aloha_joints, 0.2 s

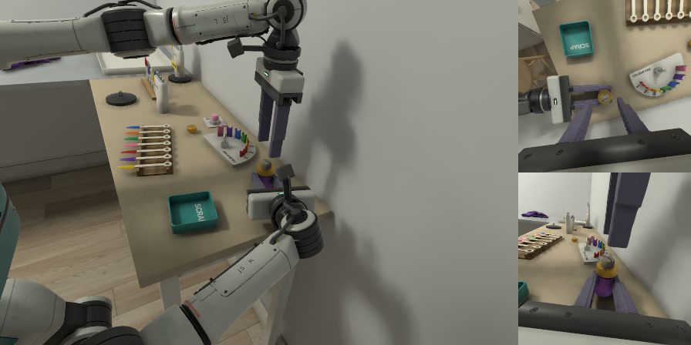R joints 42 -2 -22 60 -101 64 -70, 603 112 21, 19 94 -29, 98 -20 0, 32. L joints 93 8 -73 47 -99 105 -146, 600 102 124, 0 0 -100, 7 100 0, 58. Torso joints 241. Base. Camera 333 -380 437, 38 72 -58, 91 -40 10
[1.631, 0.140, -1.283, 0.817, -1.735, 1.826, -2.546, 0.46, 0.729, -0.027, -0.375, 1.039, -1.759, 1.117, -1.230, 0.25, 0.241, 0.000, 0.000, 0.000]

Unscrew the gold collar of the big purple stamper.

[1.583, 0.167, -1.296, 0.885, -1.741, 1.792, -2.589, 0.46, 0.708, -0.031, -0.355, 1.076, -1.787, 1.133, -1.213, 0.00, 0.241, 0.000, 0.000, 0.000]
